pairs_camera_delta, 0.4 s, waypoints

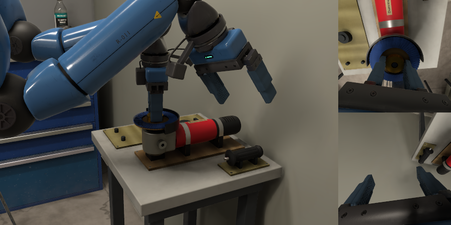R 136 -34 649, 53 71 46, -65 0 76, 94. L -35 1 888, -1 93 37, 16 37 -92, 40. Base. Camera 449, 2 -93 -36

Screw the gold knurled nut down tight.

R: position x=+0 y=+0 z=-1 rotation rx=-0.1 ry=-0.4 rz=-0.2 | L: position x=+0 y=-1 z=+0 rotation rx=+0.0 ry=+1.9 rz=+0.7 grip=+15 | base forward=+0 left=+0 turn_left=+0.0
